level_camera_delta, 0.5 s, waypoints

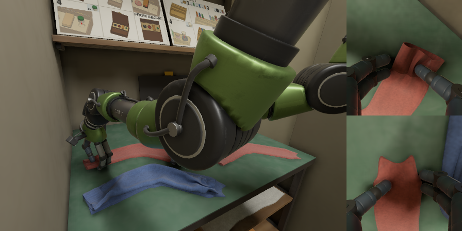R 37 339 531, 1 100 2, -27 2 -96, 41, tips 0 -28 144, 12 30 146, -12 31 146. L -249 339 484, -2 100 1, -86 -2 51, 35, tips 0 24 143, 12 -29 145, -12 -28 145. Base. Camera 355, 1 31 95, 100 -4 0

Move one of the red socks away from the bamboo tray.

R501501501500500500476t500512499i500487499m500485499 L499500501500500501474t500490500i500513500m500512500 B500500500
